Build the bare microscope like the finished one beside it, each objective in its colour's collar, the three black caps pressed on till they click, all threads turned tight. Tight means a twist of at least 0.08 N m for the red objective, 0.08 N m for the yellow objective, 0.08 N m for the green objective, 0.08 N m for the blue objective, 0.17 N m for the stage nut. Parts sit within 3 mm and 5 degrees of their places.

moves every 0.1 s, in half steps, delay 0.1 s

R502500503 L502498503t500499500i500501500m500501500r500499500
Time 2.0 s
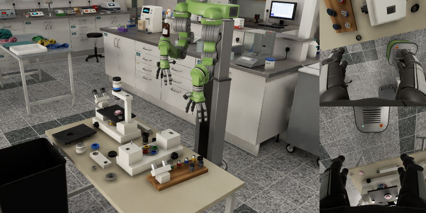C522 R510664775500600500541500409126t518426647i518574647m482574647r482426647e541629840 L554675652500600500459500591126t518574647i518426647m482426647r482574647e574634723

R510502490500480500500t500506500i500494500m500494500r500506500 L509492498500518500500t500494500i500506500m500506500r500494500
R525508470500450500500t500512500i500489500m500489500r500511500 L518484491500546500500t500489500i500512500m500512500r500488500
R537512456500426500500t500511500i500489500m500489500r500511500 L526478482500568500500t500489500i500511500m500511500r500489500
R542514450498414501500t500509499i500490499m500490499r500510499 L530476479500578500500t500491500i500511500m500511500r500489500
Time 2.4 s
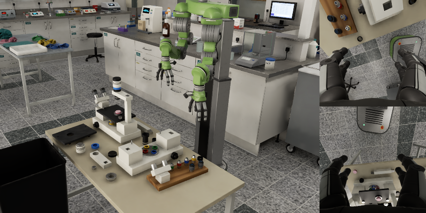C522 R513665771500600500560500420113t518435647i518565647m482565647r482435647e540629838 L556673650500600500479500598114t518565647i518436647m482436647r482564647e575633722

R542514447497410500500t500506500i500489500m500489500r500511500 L532476480500582500500t500494500i500511500m500511500r500489500
R544514446499412498500t500505500i500489500m500489500r500511500 L532474480498582501500t500495500i500511500m500511500r500489500
R542514447500412500500t500505500i500488500m500488500r500512500 L532474480498582501500t500495500i500504500m500504500r500496500
R542512447498410501500t500507500i500489500m500489500r500511500 L531474481500582500500t500493500i500504500m500504500r500496500
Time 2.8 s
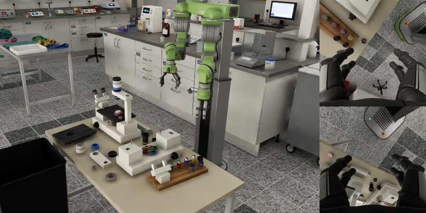C522 R521668759500600501596500471092t518444647i518552647m482552647r482448647e539628831 L563669646500600500536500593092t518556647i518448647m482448647r482552647e577627719

R542512447497410500500t500508500i500489500m500489500r500511500 L531476481500582500500t500501500i500502500m500502500r500498500
R542514447499412498500t500508500i500488500m500488500r500512500 L530474479500582500500t500490500i500522498m500522498r500478498
R542514447499412498500t500509500i500488500m500488500r500512500 L531476481499578498500t500499500i500501500m500501500r500499500
R542514447497412500500t500509500i500488500m500488500r500512500 L529476482499572498500t500494500i500504500m500504500r500496500
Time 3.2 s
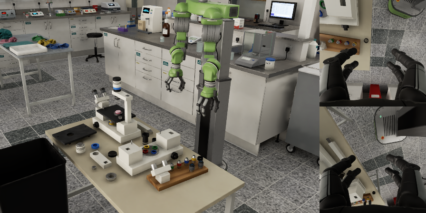C522 R530671748500600501594500534068t518454647i518538647m482538647r482462647e540627823 L569664641500600500581500558073t518549647i518460646m482460646r482540646e578620716

R543514448497412500500t500509500i500488500m500488500r500512500e506500478 L521484488500552500500t500501499i500491500m500491500r500509500e507470489
R542514447497412500500t500511500i500494500m500494500r500506500e510494454 L509490495500526500500
R541512448499414498500t500512500i500495500m500495500r500505500 Lt500501500
R537512453500420500500t500512500
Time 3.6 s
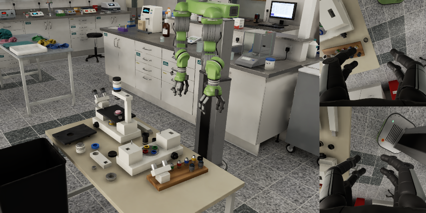C522 R539674736500600500556500583043t518467647i518526647m482526647r482474647e542625813 L572662638500600500595500531080t518549646i518453647m482453647r482547647e580614714

R525508468497442500500t500511497i500481494m500481494r500519494
R512504486497472500500t500502500i500499500m500499500r500501500 Li500499500
Rt500500501
R501498504t500499501
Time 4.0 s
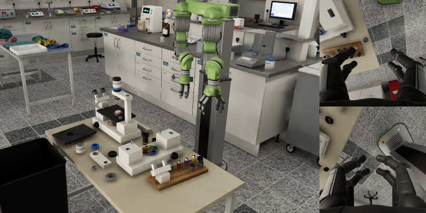C522 R543676730500600500524500597025t518476646i518518645m482518645r482482645e543623807 L572662638500600500595500531081t518549647i518452646m482452646r482548646e580614714

hold
hold
hold
R501498504 L502496503
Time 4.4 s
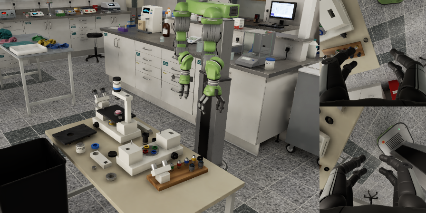C522 R543676730500600500525500597030t518476646i518523647m482523647r482477647e543624807 L572662638500600500595500531081t518549647i518451646m482452646r482548646e579614714

hold
hold
hold
L501498504
hold
